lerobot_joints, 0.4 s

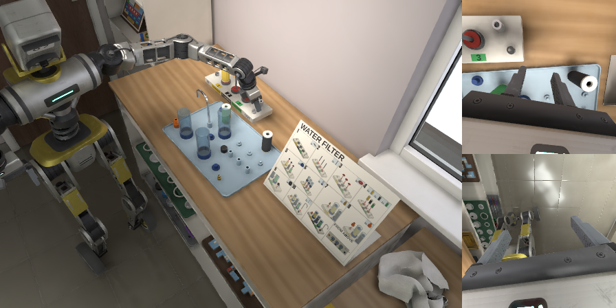R joints -12 112 32 132 -61 89 -129, 288 -283 298, 0 0 -100, 0 -100 0, 110. L joints 53 76 -50 74 -115 82 59, 439 613 151, 13 28 -95, 90 -44 -1, 46. Torso joints 453. Base. Camera 1129 -305 1111, -45 50 -74, 74 67 0
{"right_j1.pos": -11.8, "right_j2.pos": 111.9, "right_j3.pos": 32.3, "right_j4.pos": 132.4, "right_j5.pos": -61.3, "right_j6.pos": 89.1, "right_j7.pos": -129.3, "right_grip.pos": 100, "left_j1.pos": 53.2, "left_j2.pos": 76.1, "left_j3.pos": -50.0, "left_j4.pos": 73.7, "left_j5.pos": -114.8, "left_j6.pos": 82.5, "left_j7.pos": 59.5, "left_grip.pos": 42, "t1.pos": 453.0, "forward.pos": 0.0, "left.pos": 0.0, "turn_left.pos": 0.0}

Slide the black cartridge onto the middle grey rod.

{"right_j1.pos": -11.7, "right_j2.pos": 111.9, "right_j3.pos": 32.3, "right_j4.pos": 132.3, "right_j5.pos": -61.3, "right_j6.pos": 89.2, "right_j7.pos": -129.4, "right_grip.pos": 100, "left_j1.pos": 61.9, "left_j2.pos": 58.9, "left_j3.pos": -54.1, "left_j4.pos": 61.8, "left_j5.pos": -128.9, "left_j6.pos": 82.9, "left_j7.pos": 64.8, "left_grip.pos": 51, "t1.pos": 452.8, "forward.pos": 0.0, "left.pos": 0.0, "turn_left.pos": 0.0}
